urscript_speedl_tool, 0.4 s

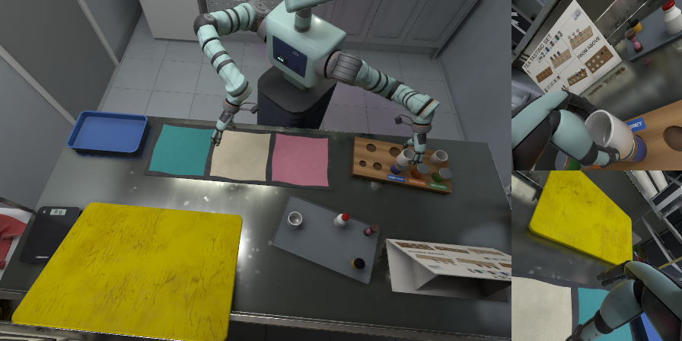R -105 861 573, 0 100 0, -68 0 -73, 81, tips 13 -10 103, 18 89 104, 3 90 105. L 628 911 517, 0 100 0, -21 0 98, 47, tips 12 -9 105, 18 -69 105, 3 -69 105. Base. Camera 1055, 1 90 44, 100 -1 0

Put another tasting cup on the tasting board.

speedl(in_tool([0.000, 0.000, 0.000, 0.00, 0.00, 0.00]), a=5) # right
rq_move(0) # right
set_thumb([0.000, 0.000, 0.000]) # right
set_index([0.000, 0.000, 0.000]) # right
set_middle([0.000, 0.000, 0.000]) # right
speedl(in_tool([-0.190, 0.062, 0.009, 0.00, 0.00, -0.10]), a=5) # left
rq_move(152) # left
set_thumb([0.000, 0.000, 0.000]) # left
set_index([0.000, 0.000, 0.000]) # left
set_middle([0.000, 0.000, 0.000]) # left
set_base([0.000, 0.000, 0.000])
